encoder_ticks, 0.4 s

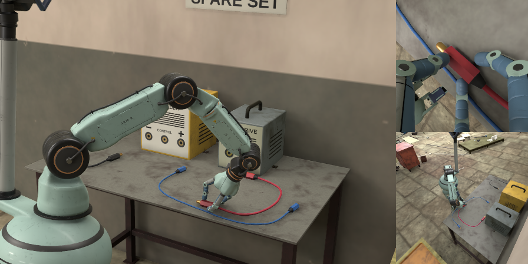R joints 31 53 81 33 67 33, 468 -171 22, -5 56 -83, 6 -82 -56, 39, tips 0 -27 147, 24 13 146, -24 14 147. Torso joints 285. Camera -904 -1107 840, 77 56 -32, 59 -80 2
2405,2652,2966,2428,2809,2425,39,0,-27,147,24,13,146,-24,14,147,285

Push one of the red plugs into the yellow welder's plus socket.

2404,2660,2959,2428,2808,2424,28,0,-24,147,17,10,146,-20,12,146,285
